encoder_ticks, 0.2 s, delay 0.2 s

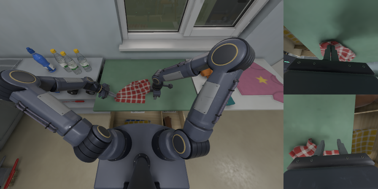R joints -6 40 13 114 -44 42 -35, 402 -103 827, 0 -1 -100, -100 3 0, 40. L joints 44 45 23 103 2 43 -118, 421 228 792, -1 -64 -77, 100 -1 0, 2. Torso joints 484. Base. Head 0 60. Camera 39 1 1481, 50 0 -87, 0 -100 0
1981,2507,2193,3343,1546,2524,1652,40,2552,2560,2314,3223,2068,2541,711,2,484,0,0,2048,2048,2733

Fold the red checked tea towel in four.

1915,2560,2193,3311,1550,2523,1719,40,2552,2560,2315,3223,2069,2541,710,2,484,0,0,2048,2048,2733
